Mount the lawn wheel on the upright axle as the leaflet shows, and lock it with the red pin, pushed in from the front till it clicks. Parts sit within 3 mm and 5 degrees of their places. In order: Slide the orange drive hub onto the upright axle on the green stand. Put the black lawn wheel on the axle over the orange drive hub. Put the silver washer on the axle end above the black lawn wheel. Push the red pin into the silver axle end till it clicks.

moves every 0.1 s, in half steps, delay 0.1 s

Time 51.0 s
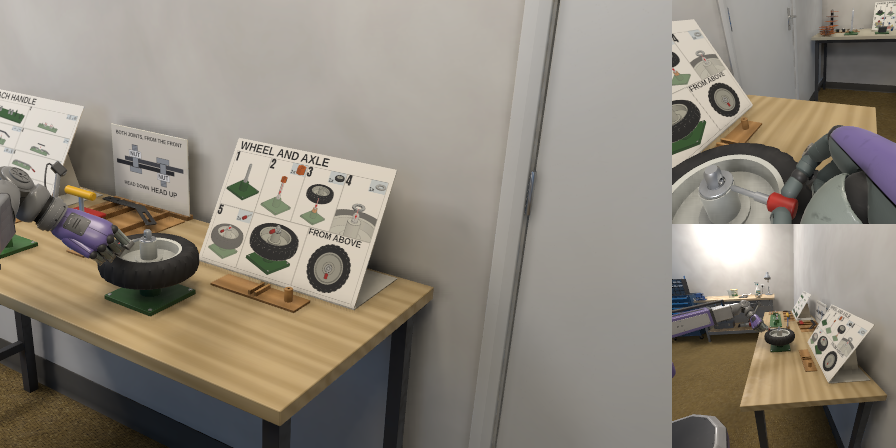C520 R402639575532574559588500453000t518536605i519558604m507532570r492529564l483531556e362606531

hold
hold
hold
R504500499
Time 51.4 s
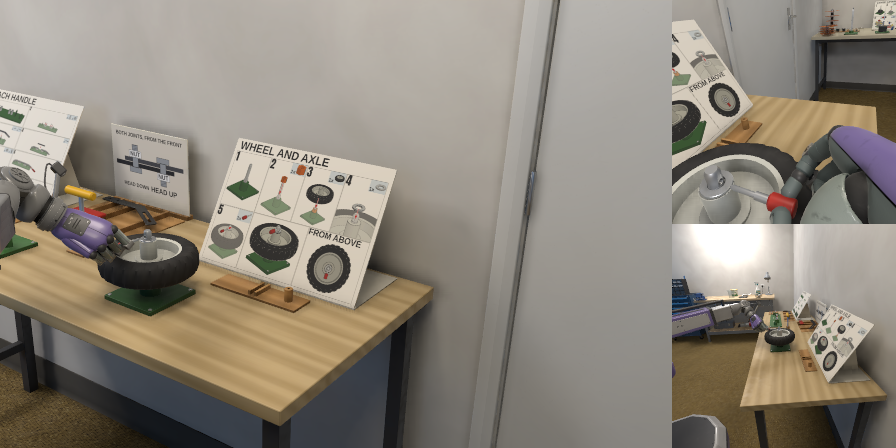C520 R402639575531574559588500453000t518536605i519558604m507532570r492529564l483531556e362606531

hold
hold
hold
R505498503498498501500
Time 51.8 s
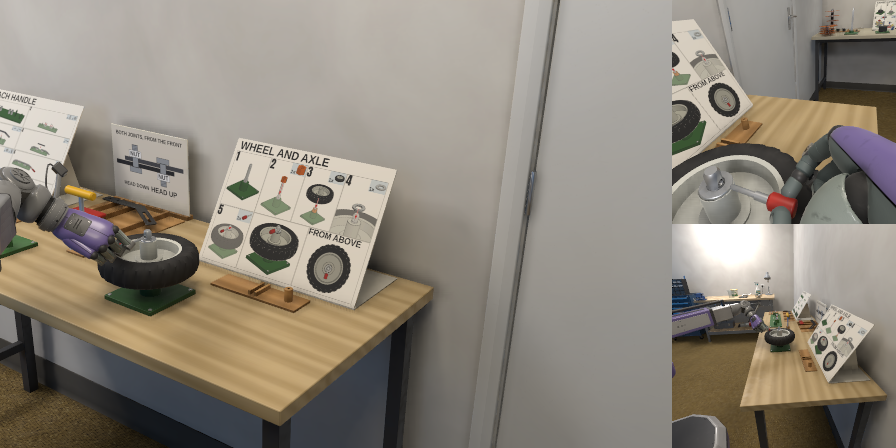C520 R402639575531574559588500453000t518536605i519558604m507532570r492529564l483531556e363606531

R510496509495498503500
R511496513497498503500
R511496513498498501500
R513498516
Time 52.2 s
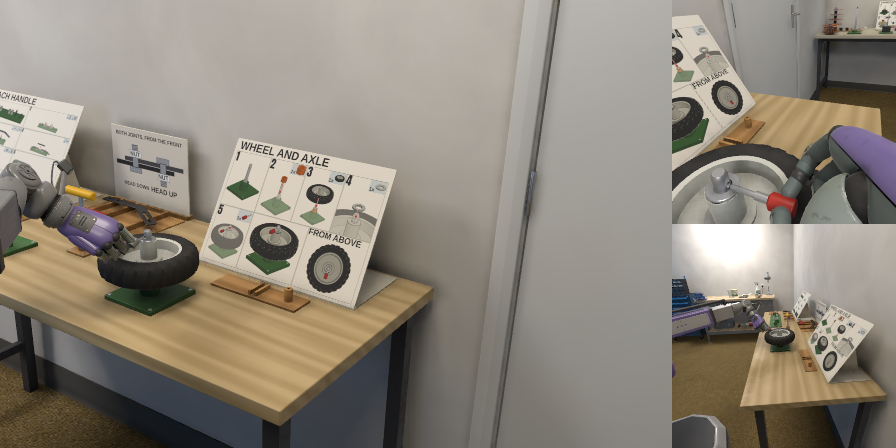C520 R404639577529576558589501454000t518536605i519558604m507532570r492529564l483531556e364605533

R514498518
R515498520
R516498525
R518500527
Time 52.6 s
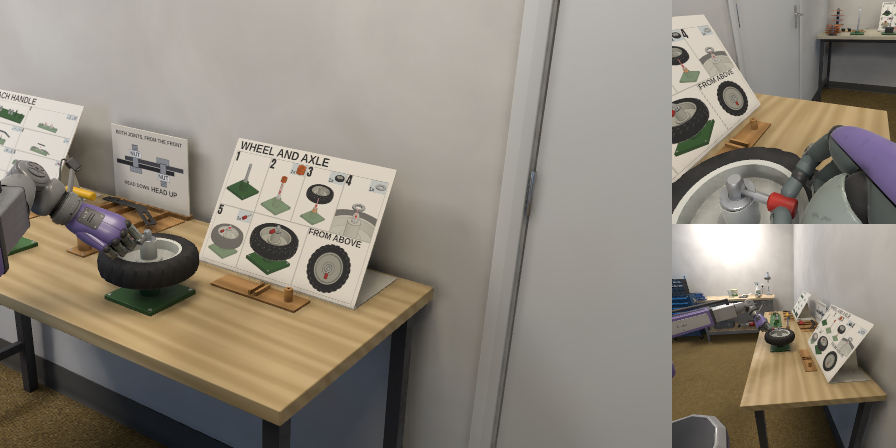C520 R406638581529576557589500454000t518536605i519558604m507532570r492529564l483531556e366605536

R518500527
R514500520
Rt504521483i505479482
R509502513
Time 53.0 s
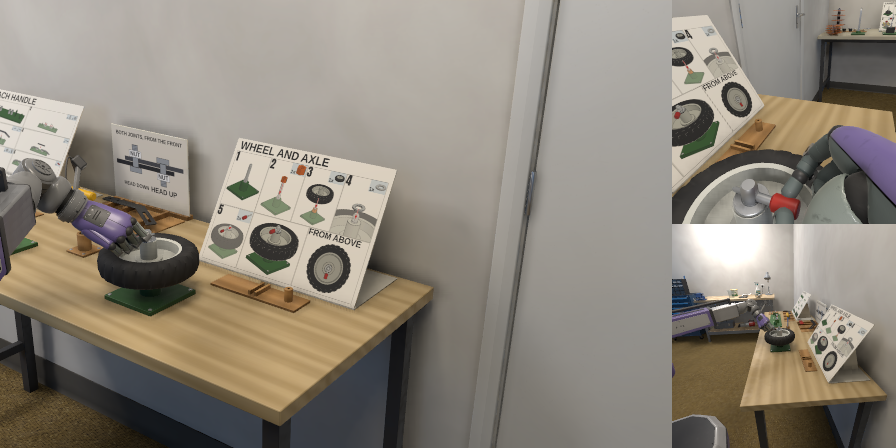C520 R408638583530576558589500454000t516537605i519558604m507532570r492529564l483531556e368605540

hold
hold
R504502507
R501502502
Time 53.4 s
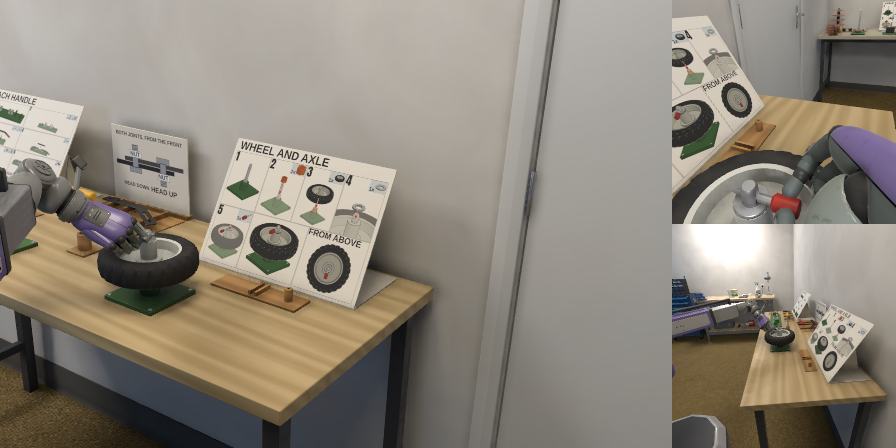C520 R408638583530576558589500454000t515537604i519559603m507532570r492529564l483531556e368605540

R499502498
R497502495
R497500495
hold
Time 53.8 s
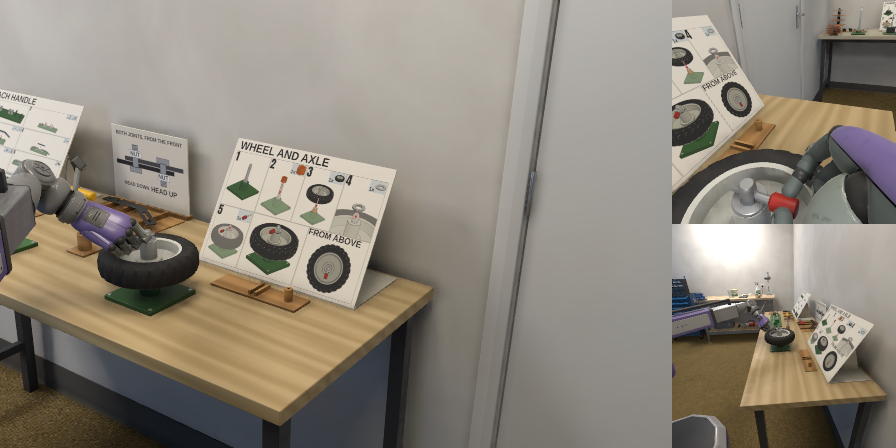C520 R408638583530576558589500454000t517536605i519558603m507532570r492529564l483531556e368605539

hold
R500498498t501512492i502488493r500500499
Rt499500500i500499500r500500501
Rt500499500i499500500r499500500
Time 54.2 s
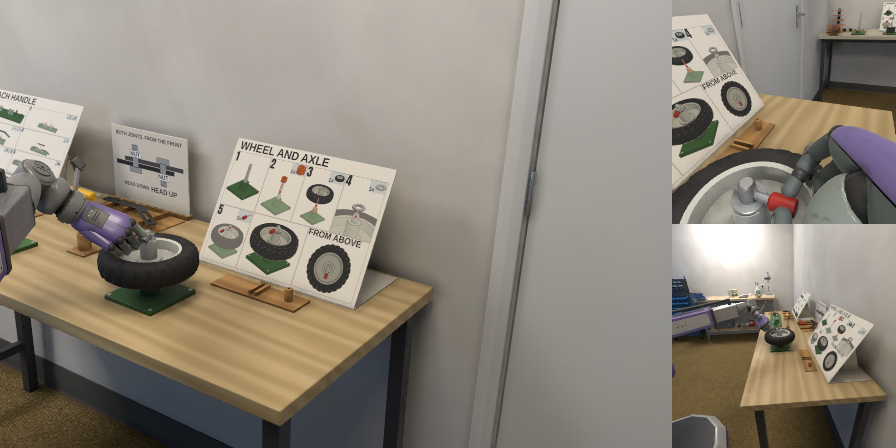C520 R407638583529576557589500454000t518536605i520559603m507532570r492529564l483531556e368605539

R500496500i499501500r500500499
Rt500499499r500500499
R500494498t500499499i500501499
R496480491t500495500i499504500m500500501r500500501
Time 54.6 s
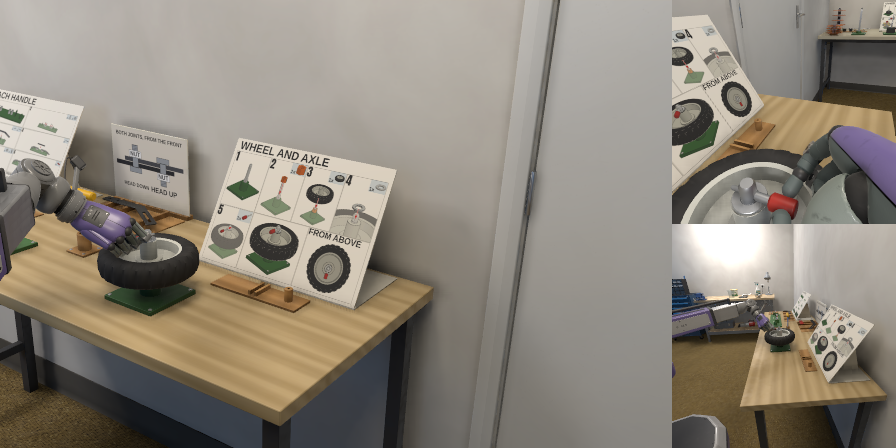C520 R407638583529576557589500454000t517534605i519561604m507532570r492529564l483531557e367604539

R490464481t500491499i499508501m499501508r500500505l499501504
R485448471t500490500i499510502m499501511r499501509l500500506
R482438466t499491501i498510501m499502511r499501508l500500510
R480436466t499495500m500503509r499502508l500501507
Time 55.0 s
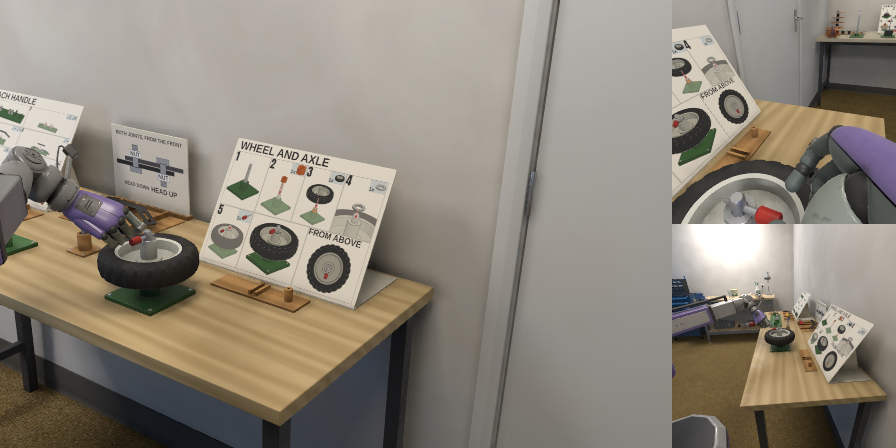C520 R405630578529576558589500454011t517525605i518569605m506533578r492529571l482531561e366599536

R481442468m500503506
R484450473i500501500m500501503l500501502
R488460481m500501502r500501502l500500504
R495478488l500500504
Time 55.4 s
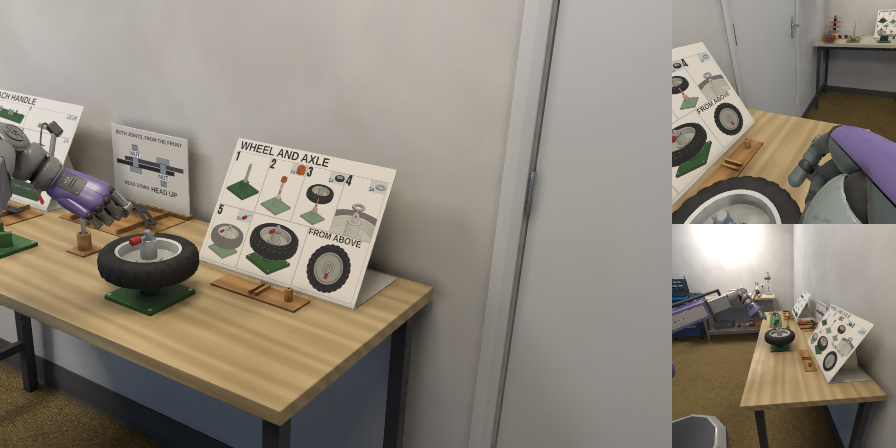C520 R401619573529576558589500454019t517522605i517574605m506536585r491531577l482532567e363589530

Rl500500502
Rl500501501
hold
Rl500500501
